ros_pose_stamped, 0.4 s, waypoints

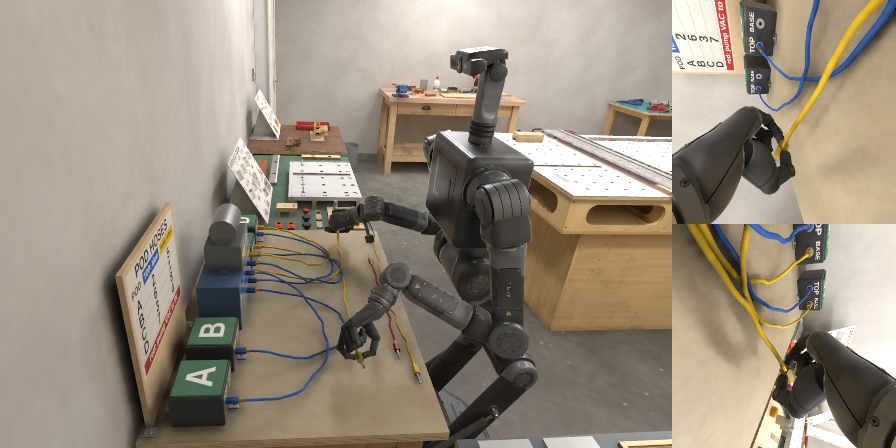R 311 -374 44, 2 -70 -71, 100 3 0, 3, tips 19 34 105, 18 59 107, 7 45 62, -10 43 56, -22 42 51. L 322 312 45, -3 70 -71, -100 -5 0, 2, tips 18 -34 106, 19 -59 108, 7 -45 62, -10 -42 56, -22 -42 50. Base. Camera 483 1093 784, -10 -90 -43, -99 9 5
right_pose: {position: {x: 0.3108, y: -0.3738, z: 0.0444}, orientation: {x: 0.644, y: 0.664, z: -0.265, w: 0.271}}
right_gripper: {position: 0.0027}
right_thumb: {thumb_x: 0.0186, thumb_y: 0.0342, thumb_z: 0.1053}
right_index: {index_x: 0.0184, index_y: 0.0589, index_z: 0.1070}
right_middle: {middle_x: 0.0066, middle_y: 0.0451, middle_z: 0.0622}
right_ring: {ring_x: -0.0097, ring_y: 0.0431, ring_z: 0.0556}
right_little: {little_x: -0.0220, little_y: 0.0421, little_z: 0.0506}
left_pose: {position: {x: 0.3224, y: 0.3119, z: 0.0448}, orientation: {x: -0.672, y: 0.637, z: 0.273, w: 0.262}}
left_gripper: {position: 0.0025}
left_thumb: {thumb_x: 0.0181, thumb_y: -0.0342, thumb_z: 0.1056}
left_index: {index_x: 0.0188, index_y: -0.0588, index_z: 0.1075}
left_middle: {middle_x: 0.0067, middle_y: -0.0447, middle_z: 0.0625}
left_ring: {ring_x: -0.0100, ring_y: -0.0424, ring_z: 0.0560}
left_little: {little_x: -0.0219, little_y: -0.0417, little_z: 0.0503}
base: {forward: 0.0000, left: 0.0000, turn_left: 0.000}

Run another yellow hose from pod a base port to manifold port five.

right_pose: {position: {x: 0.2555, y: -0.3738, z: 0.0694}, orientation: {x: 0.620, y: 0.649, z: -0.306, w: 0.316}}
right_gripper: {position: 0.0007}
right_thumb: {thumb_x: 0.0191, thumb_y: 0.0472, thumb_z: 0.0978}
right_index: {index_x: 0.0209, index_y: 0.0459, index_z: 0.0995}
right_middle: {middle_x: 0.0066, middle_y: 0.0441, middle_z: 0.0629}
right_ring: {ring_x: -0.0098, ring_y: 0.0425, ring_z: 0.0558}
right_little: {little_x: -0.0213, little_y: 0.0414, little_z: 0.0505}
left_pose: {position: {x: 0.2622, y: 0.3124, z: 0.0698}, orientation: {x: -0.647, y: 0.624, z: 0.315, w: 0.304}}
left_gripper: {position: 0.0000}
left_thumb: {thumb_x: 0.0195, thumb_y: -0.0482, thumb_z: 0.0981}
left_index: {index_x: 0.0213, index_y: -0.0448, index_z: 0.0990}
left_middle: {middle_x: 0.0067, middle_y: -0.0447, middle_z: 0.0624}
left_ring: {ring_x: -0.0101, ring_y: -0.0425, ring_z: 0.0560}
left_little: {little_x: -0.0215, little_y: -0.0417, little_z: 0.0502}
base: {forward: 0.0001, left: 0.0000, turn_left: -0.001}
